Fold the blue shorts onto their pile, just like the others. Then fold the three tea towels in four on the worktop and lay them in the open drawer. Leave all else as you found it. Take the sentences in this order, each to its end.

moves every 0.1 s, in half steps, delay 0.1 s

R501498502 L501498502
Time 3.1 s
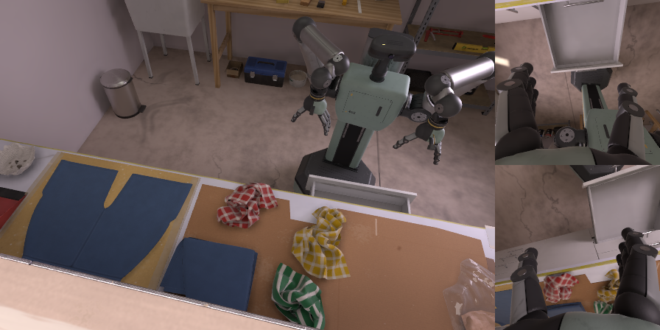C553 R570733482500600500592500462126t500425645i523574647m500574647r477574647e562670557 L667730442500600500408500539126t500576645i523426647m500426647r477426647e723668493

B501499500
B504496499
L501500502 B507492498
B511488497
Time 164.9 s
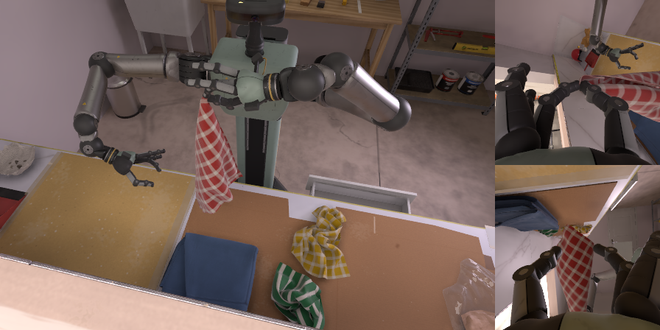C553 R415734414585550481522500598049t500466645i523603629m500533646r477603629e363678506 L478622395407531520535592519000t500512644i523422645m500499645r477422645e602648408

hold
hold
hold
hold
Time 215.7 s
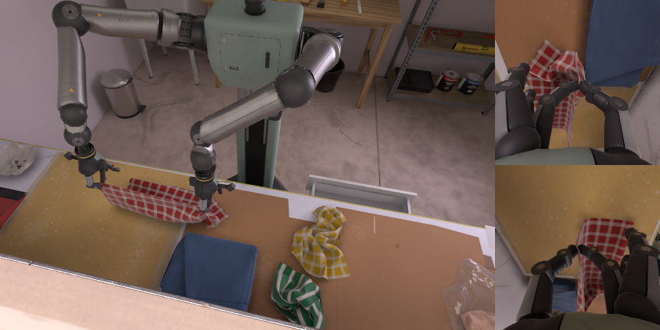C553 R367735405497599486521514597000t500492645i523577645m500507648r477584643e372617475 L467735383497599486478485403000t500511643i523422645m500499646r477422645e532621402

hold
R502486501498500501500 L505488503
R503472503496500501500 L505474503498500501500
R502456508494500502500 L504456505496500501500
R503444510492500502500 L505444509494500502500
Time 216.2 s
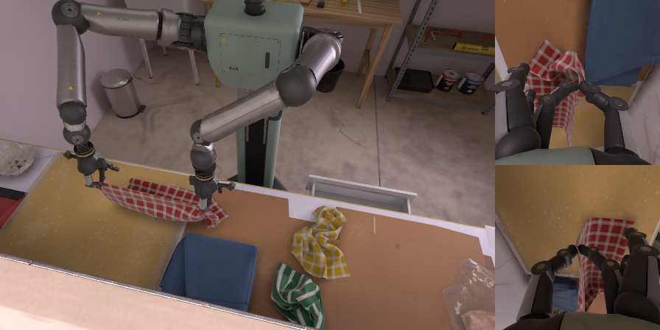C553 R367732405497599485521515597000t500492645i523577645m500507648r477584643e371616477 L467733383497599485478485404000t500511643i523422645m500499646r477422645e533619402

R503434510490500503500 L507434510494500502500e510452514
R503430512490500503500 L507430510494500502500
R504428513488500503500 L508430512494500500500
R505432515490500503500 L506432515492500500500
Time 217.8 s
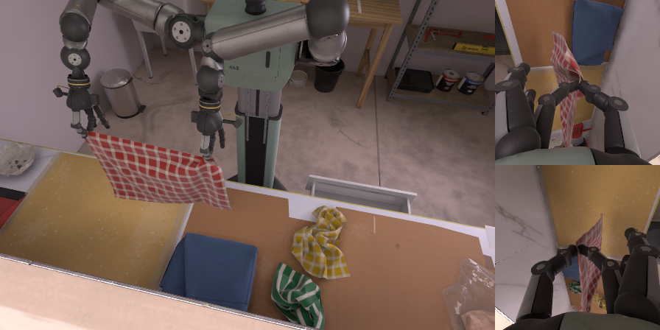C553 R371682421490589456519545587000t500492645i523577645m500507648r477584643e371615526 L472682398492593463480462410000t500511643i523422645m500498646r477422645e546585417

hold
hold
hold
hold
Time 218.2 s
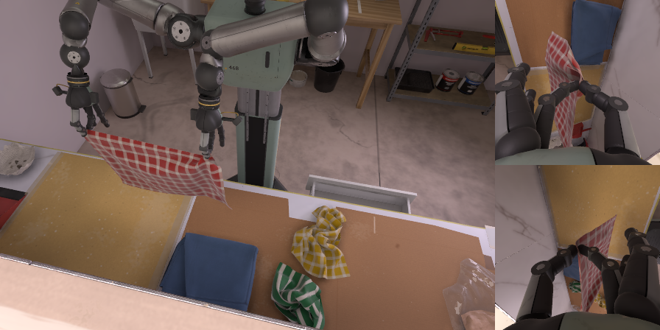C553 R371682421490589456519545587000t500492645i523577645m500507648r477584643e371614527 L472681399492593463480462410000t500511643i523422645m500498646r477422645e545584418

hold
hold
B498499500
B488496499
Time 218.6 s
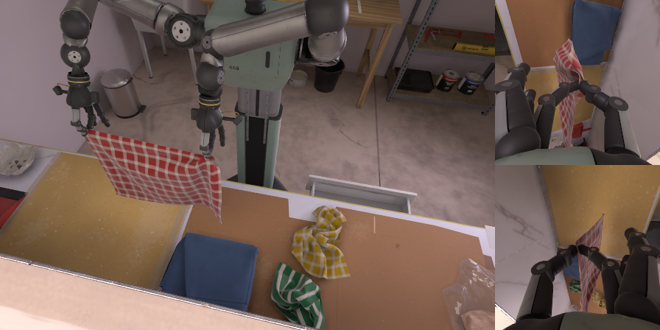C553 R371681422490589456519545587000t500492645i523577645m500507648r477584643e371614527 L472681399492593463480462410000t500511643i523422645m500498646r477422645e545584418

B473492498
B459488497
L502492520498500501500 B452485497
B448484497
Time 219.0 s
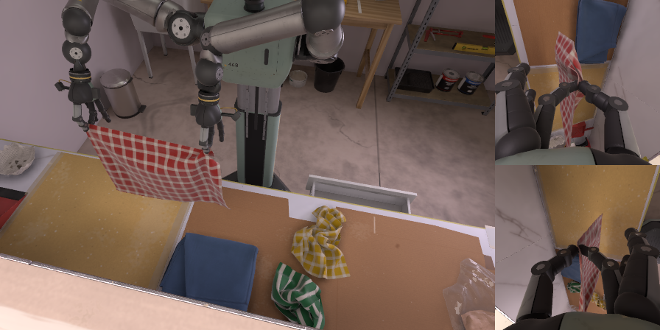C553 R370682431490590457519544588000t500492645i523577645m500507648r477584643e370614539 L471682408492593464479463410000t500511643i523422645m500498646r477422645e544584429

R499496504498500501500 L503498503 B453486497
B464489497
B478493498
hold
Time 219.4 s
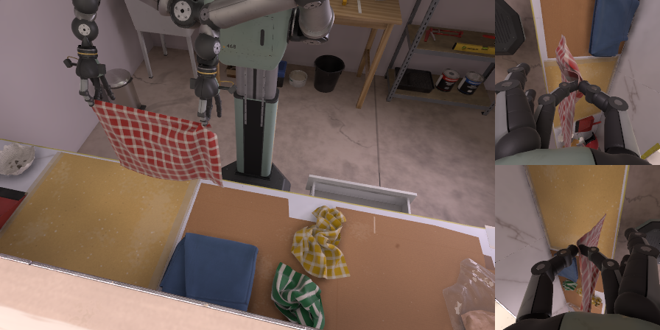C553 R366681458489589455520546586000t500492645i523577645m500507648r477584643e368614560 L467680434492592462478461410000t500511643i523422645m500498646r477422645e541584449

hold
hold
hold
hold
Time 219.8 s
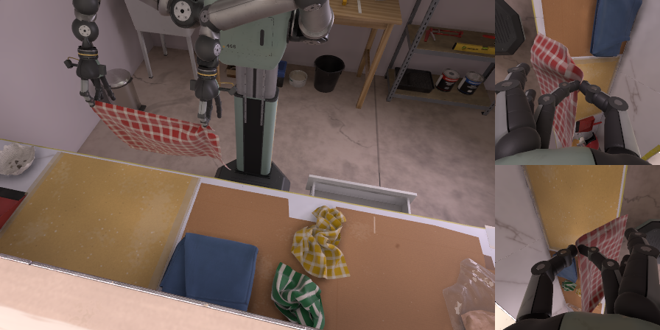C553 R367682456489589456520545587000t500492645i523577645m500507648r477584643e368614562 L467682432491593464478463410000t500511643i523422645m500498646r477422645e541584451

hold
hold
hold
hold
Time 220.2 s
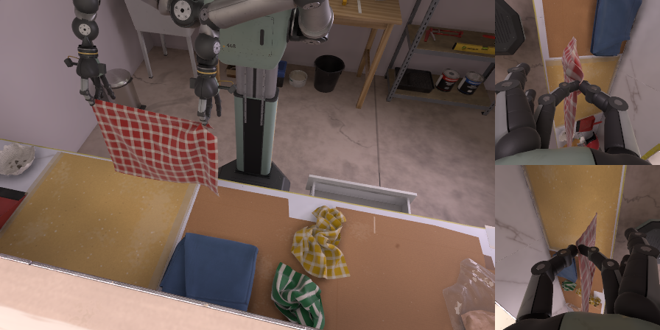C553 R366681458489589456520546587000t500492645i523577645m500507648r477584643e368614563 L467681434491593463478462410000t500511643i523422645m500498646r477422645e541584451

hold
L502498501
hold
hold
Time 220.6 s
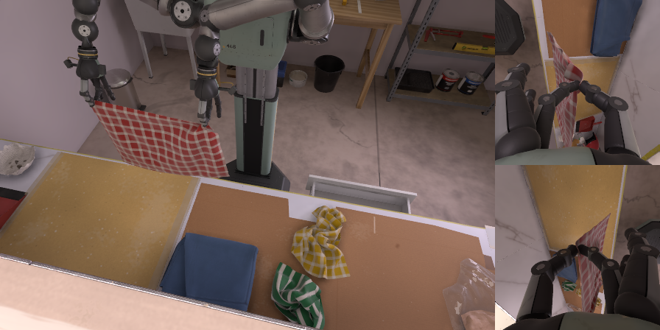C553 R366682457489589456520545587000t500492645i523577645m500507648r477584643e368614563 L467681433491593463478463410000t500511643i523422645m500498646r477422645e541584451

hold
hold
hold
hold
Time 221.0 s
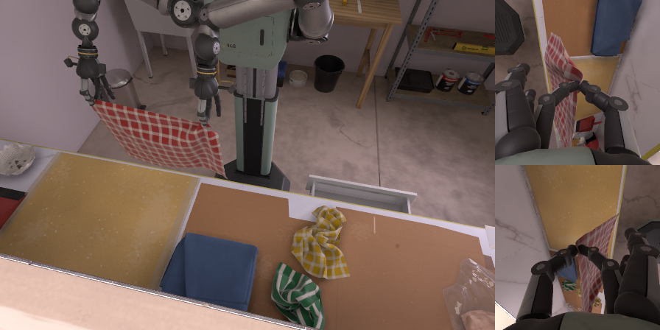C553 R366681457489589456520545587000t500492645i523577645m500507648r477584643e368614563 L467681434492593463478462410000t500511643i523422645m500498646r477422645e541584451

hold
hold
hold
L505498503
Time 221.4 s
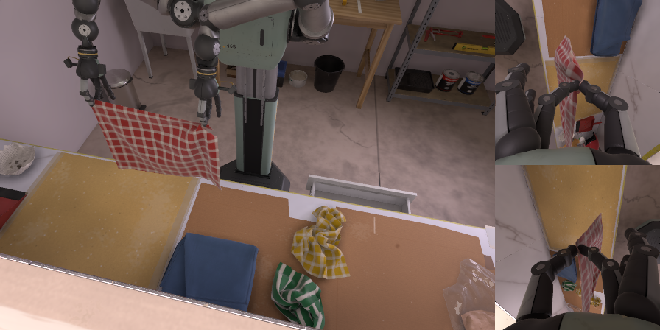C553 R366681457489589456520545587000t500492645i523577645m500507648r477584643e368614563 L467681433491593463478462410000t500511643i523422645m500498646r477422645e541584451

hold
hold
hold
hold
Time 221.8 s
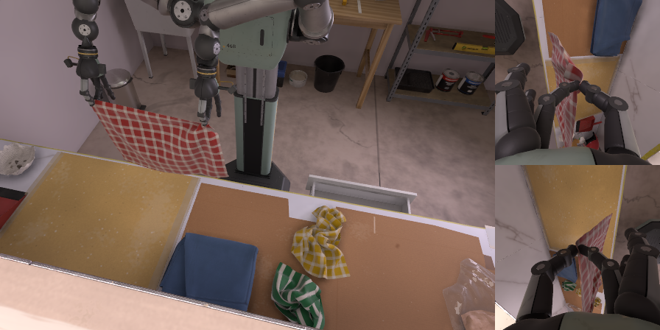C553 R366681457489589456520545587000t500492645i523577645m500507648r477584643e368614563 L467681434491593463478462410000t500511643i523422645m500498646r477422645e541584451

hold
hold
hold
hold
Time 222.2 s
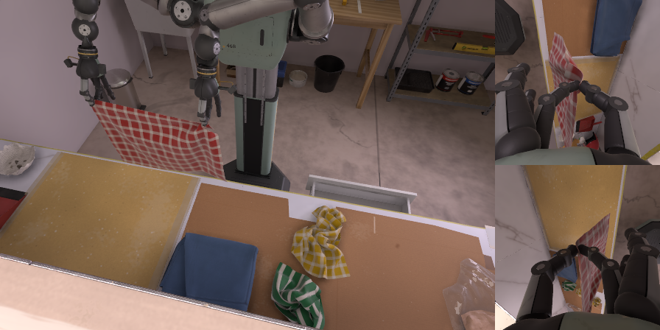C553 R366681457489589456520545587000t500492645i523577645m500507648r477584643e368614563 L467681434491593463478462410000t500511643i523422645m500498646r477422645e541584451

hold
hold
hold
hold
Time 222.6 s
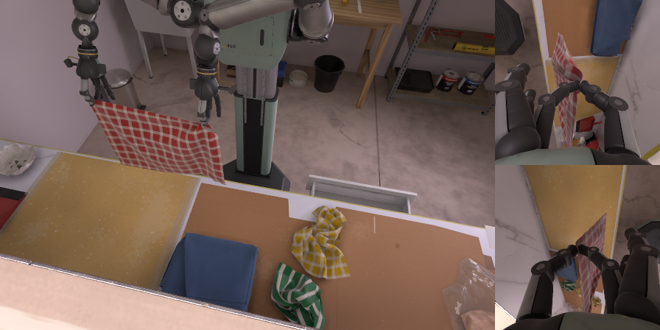C553 R366681457489589456520545587000t500492645i523577645m500507648r477584643e368614563 L467681434491593463478462410000t500511643i523422645m500498646r477422645e541584451

hold
hold
hold
hold
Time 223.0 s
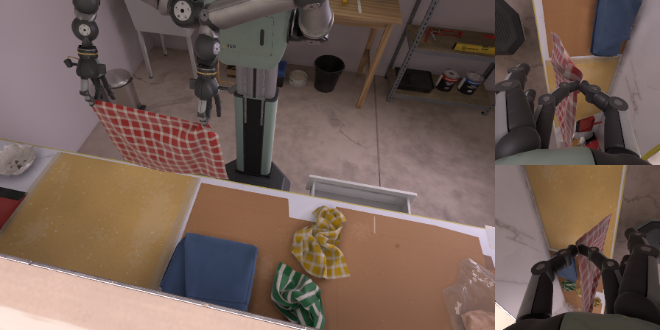C553 R366681457489589456520545587000t500492645i523577645m500507648r477584643e368614563 L467681434491593463478462410000t500511643i523422645m500498646r477422645e541584451

hold
hold
hold
hold
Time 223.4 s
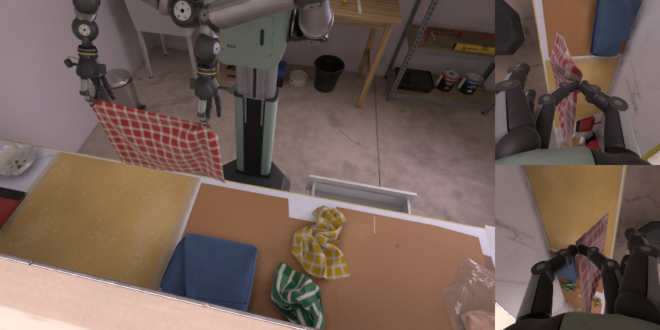C553 R366681457489589456520545587000t500492645i523577645m500507648r477584643e368614563 L467681434491593463478462410000t500511643i523422645m500498646r477422645e541584451

hold
hold
hold
hold
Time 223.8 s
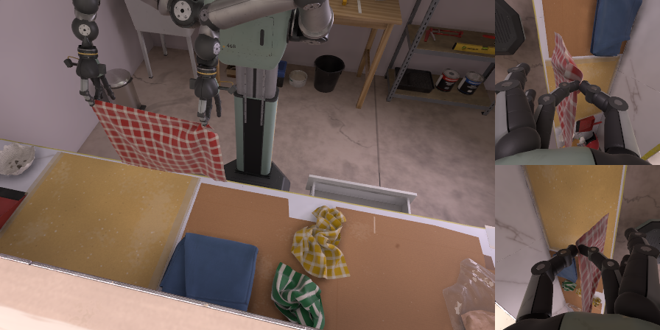C553 R366681457489589456520545587000t500492645i523577645m500507648r477584643e368614563 L467681434491593463478462410000t500511643i523422645m500498646r477422645e541584451

hold
hold
hold
hold
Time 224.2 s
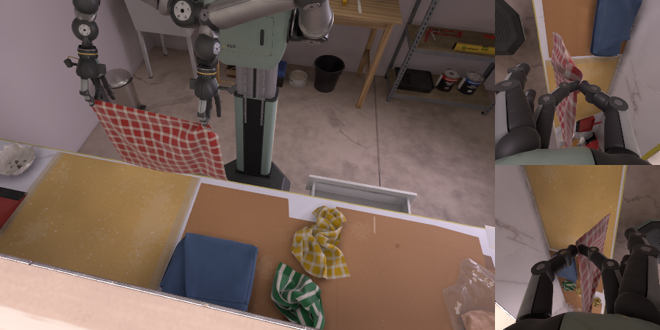C553 R366681457489589456520545587000t500492645i523577645m500507648r477584643e368614563 L467681434491593463478462410000t500511643i523422645m500498646r477422645e541584451

hold
hold
hold
hold
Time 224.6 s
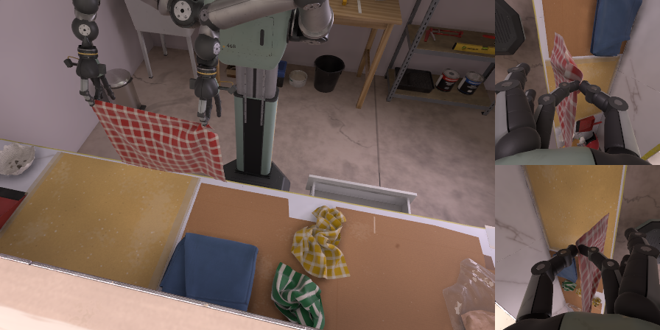C553 R366681457489589456520545587000t500492645i523577645m500507648r477584643e368614563 L467681434491593463478462410000t500511643i523422645m500498646r477422645e541584451

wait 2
R505498509 L507498508
R507498517 L509498516498500501500
R509498522498500501500 L511500522
R510498528 L512500528498500501500
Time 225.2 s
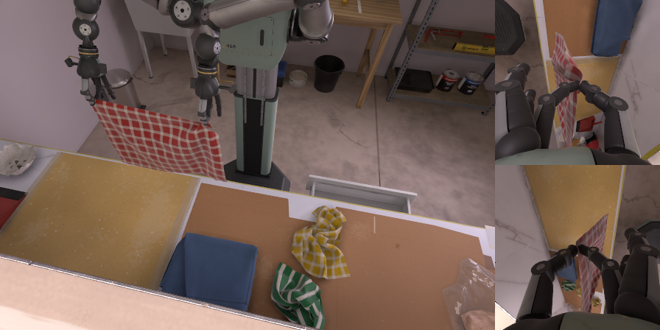C553 R367681459489589456520545587000t500492645i523577645m500507648r477584643e369613564 L468681435491593463478462410000t500511643i523422645m500498646r477422645e541584451

R510500533498500501500 L511500532496500501500
R512502534 L515502535
R513506538498498501500 L515504537498498501500
R511508538 L513506538496498501500
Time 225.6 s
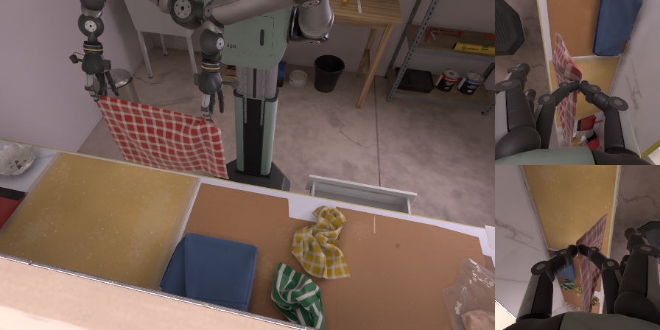C553 R369682466489588455520547586000t500492645i523577645m500507648r477584643e374610574 L470682442491592461479460411000t500511643i523422645m500498646r477422645e540583453

R511510536498500501500 L513510538496498501500
R510512535498500501500 L515514535496498501500
R509518531 L513518531
R508526527502498499500 L510524528
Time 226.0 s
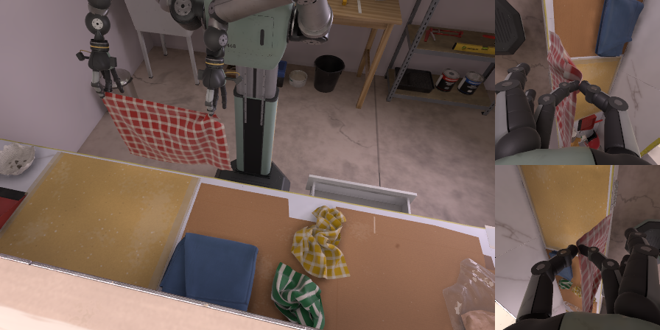C553 R370685473489588453519548586000t500492645i523577645m500507648r477584643e379609581 L472685450490590458480457412000t500511643i523422645m500498646r477422645e537582454

R506538521506498498500 L509536522502500499500e477512499
R506550519508500498500 L508548519506500498500e473520493
R506558515508500498500 L506556515506500498500
R506560513506500498500 L506560513506500498500
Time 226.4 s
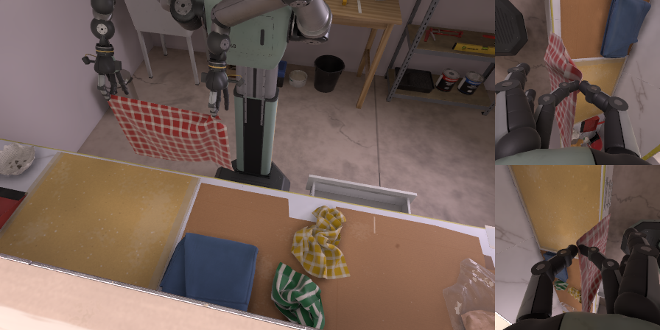C553 R372695477490590457520544588000t500492645i523577645m500507648r477584643e378610580 L473694454491591460480459411000t500511643i523422645m500498646r477422645e532587453

R503558510506500500500 L507560508506500498500
R501556504508500500500 L506558505506500498500
R501556498508500498500 L504560499508500500500
R500554494508500498500 L502560493508500500500
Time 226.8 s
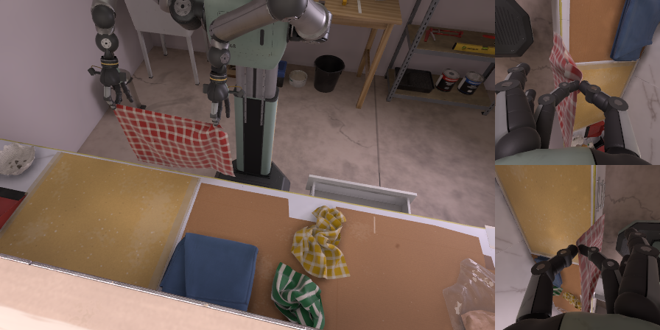C553 R372706478491592461520540590000t500492645i523577645m500507648r477584643e374613576 L473705456492593464479463409000t500511643i523422645m500498646r477422645e527593450

R499548490508500500500 L501554489508500498500e489536482
R500540487508500500500 L500546487508500498500
R498528480508500500500 L501534481508500498500
R495520470508500500500 L498526471508500498500
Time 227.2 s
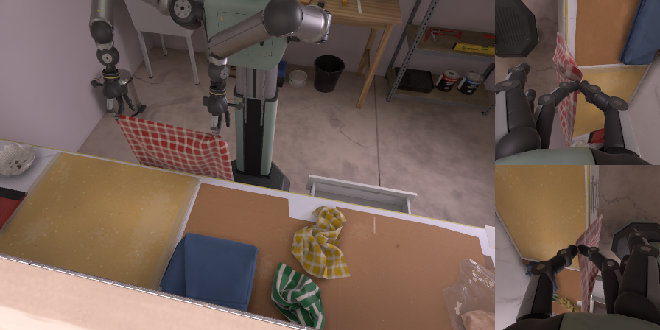C553 R371718476493594467520534592000t500492645i523577645m500507648r477584643e368620568 L473717453493595469479469407000t500511643i523422645m500498646r477422645e525601445

R492516459508500500500 L496520459506500500500
R489516449508500498500 L494516450506500500500
R488514443508500498500 L491514440506498498500
R487510441508500500500 L490514438506498498500
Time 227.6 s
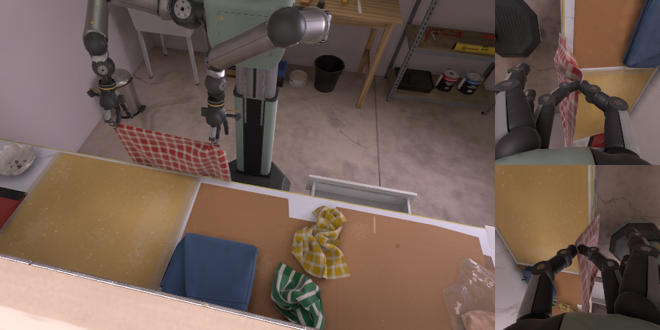C553 R369722467494596473521528594000t500492645i523577645m500507648r477584643e362633556 L471722445494596474479474406000t500511643i523422645m500498646r477422645e529606441

R488510443508500500500 L490512438508500498500e509516487
R490510445508500500500e499574419 L492512438506500498500e505514490
R491508446506502500500e503544424 L494510443504500501500e502518491
R491506448504502501500e503520432 L493510448504500501500e500520492
